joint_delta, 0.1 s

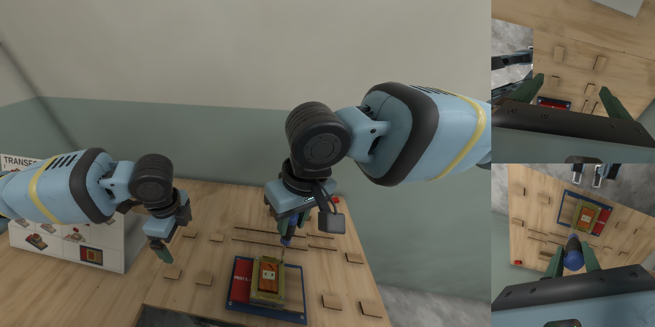R joints 128 31 -93 119 104 -89 65, 387 -93 243, 0 -1 -100, -38 92 -1, 32. L joints 110 44 -93 118 85 -87 -24, 425 175 131, 0 0 -100, 99 -15 0, 106. Torso joints 440. Head 0 38. Camera 181 0 564, 79 0 -62, 0 -100 0

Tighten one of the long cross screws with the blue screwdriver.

R513501478500507519783490 L498500499499499501499500 T501
